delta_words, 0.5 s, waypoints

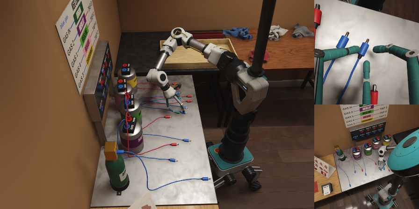R 139 1150 1095, 50 85 -17, -32 0 -95, 31, tips 0 -22 199, 19 11 199, -19 11 199. Base. Camera 1181, -2 70 71, 100 2 0

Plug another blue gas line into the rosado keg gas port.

R down 18 ccw 1 open 3t500499501i502501501m498501501 B500500500
